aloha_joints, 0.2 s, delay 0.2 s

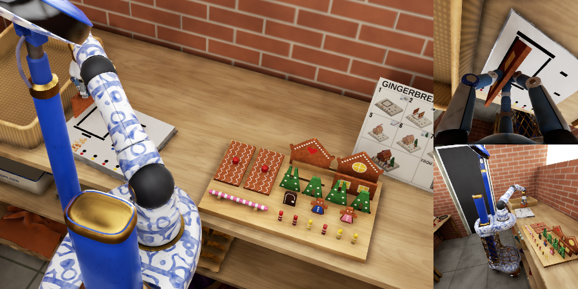R joints -52 63 -14 48 15 69 138, 501 464 931, 0 4 -100, -15 -99 -4, 4, tips 0 -14 146, 5 5 146, -7 5 144. Torso joints 576. Base. Camera -738 -435 2216, 66 22 -72, 35 -94 3
[-0.899, 1.100, -0.251, 0.835, 0.269, 1.198, 2.409, 0.03, 0.000, -0.014, 0.146, 0.005, 0.005, 0.146, -0.007, 0.005, 0.144, 0.576, 0.000, 0.000, 0.000]

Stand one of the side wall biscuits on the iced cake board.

[-0.900, 1.139, -0.253, 0.808, 0.261, 1.187, 2.403, 0.00, 0.000, -0.004, 0.141, -0.006, -0.004, 0.139, 0.002, -0.001, 0.139, 0.576, 0.000, 0.000, 0.000]
